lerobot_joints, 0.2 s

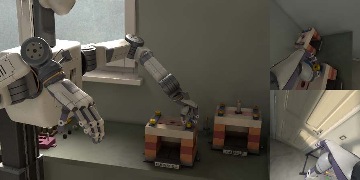R joints 106 89 -71 125 -92 88 -145, 420 -380 491, 0 0 -100, 100 0 0, 96, tips 15 -12 123, 21 106 124, 4 106 125, -13 107 122, -28 104 102. L joints 92 82 -115 118 41 -75 103, 459 468 208, -1 0 -100, -59 -81 0, 20, tips 16 -29 124, 24 -64 125, 6 -64 125, -10 -41 58, -21 -40 53. Torso joints 820. Base. Camera 929 -1181 896, -39 87 -30, 91 41 0
{"right_j1.pos": 105.5, "right_j2.pos": 89.3, "right_j3.pos": -71.3, "right_j4.pos": 124.6, "right_j5.pos": -91.7, "right_j6.pos": 87.9, "right_j7.pos": -144.6, "right_grip.pos": 100, "right_thumb_x.pos": 15.0, "right_thumb_y.pos": -12.0, "right_thumb_z.pos": 123.1, "right_index_x.pos": 21.1, "right_index_y.pos": 105.7, "right_index_z.pos": 124.2, "right_middle_x.pos": 4.0, "right_middle_y.pos": 106.3, "right_middle_z.pos": 125.3, "right_ring_x.pos": -12.5, "right_ring_y.pos": 106.7, "right_ring_z.pos": 121.6, "right_little_x.pos": -28.1, "right_little_y.pos": 104.4, "right_little_z.pos": 102.2, "left_j1.pos": 92.5, "left_j2.pos": 81.8, "left_j3.pos": -114.6, "left_j4.pos": 117.7, "left_j5.pos": 41.2, "left_j6.pos": -75.4, "left_j7.pos": 102.9, "left_grip.pos": 21, "left_thumb_x.pos": 15.8, "left_thumb_y.pos": -28.8, "left_thumb_z.pos": 123.8, "left_index_x.pos": 23.9, "left_index_y.pos": -64.5, "left_index_z.pos": 125.1, "left_middle_x.pos": 6.0, "left_middle_y.pos": -63.9, "left_middle_z.pos": 124.8, "left_ring_x.pos": -9.5, "left_ring_y.pos": -40.8, "left_ring_z.pos": 58.1, "left_little_x.pos": -21.2, "left_little_y.pos": -40.3, "left_little_z.pos": 52.7, "t1.pos": 819.7, "forward.pos": 0.0, "left.pos": 0.0, "turn_left.pos": 0.0}

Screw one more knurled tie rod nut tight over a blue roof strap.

{"right_j1.pos": 105.4, "right_j2.pos": 89.2, "right_j3.pos": -71.4, "right_j4.pos": 124.5, "right_j5.pos": -91.8, "right_j6.pos": 87.8, "right_j7.pos": -144.6, "right_grip.pos": 100, "right_thumb_x.pos": 14.9, "right_thumb_y.pos": -12.0, "right_thumb_z.pos": 123.1, "right_index_x.pos": 21.1, "right_index_y.pos": 105.6, "right_index_z.pos": 124.3, "right_middle_x.pos": 3.9, "right_middle_y.pos": 106.3, "right_middle_z.pos": 125.3, "right_ring_x.pos": -12.6, "right_ring_y.pos": 106.7, "right_ring_z.pos": 121.6, "right_little_x.pos": -28.2, "right_little_y.pos": 104.3, "right_little_z.pos": 102.2, "left_j1.pos": 91.5, "left_j2.pos": 89.9, "left_j3.pos": -113.5, "left_j4.pos": 117.7, "left_j5.pos": 41.5, "left_j6.pos": -54.4, "left_j7.pos": 74.0, "left_grip.pos": 6, "left_thumb_x.pos": 16.1, "left_thumb_y.pos": -40.9, "left_thumb_z.pos": 120.8, "left_index_x.pos": 23.0, "left_index_y.pos": -58.9, "left_index_z.pos": 123.6, "left_middle_x.pos": 6.0, "left_middle_y.pos": -57.5, "left_middle_z.pos": 122.8, "left_ring_x.pos": -10.0, "left_ring_y.pos": -41.6, "left_ring_z.pos": 56.5, "left_little_x.pos": -21.1, "left_little_y.pos": -40.8, "left_little_z.pos": 51.6, "t1.pos": 819.6, "forward.pos": 0.0, "left.pos": -0.1, "turn_left.pos": 0.0}
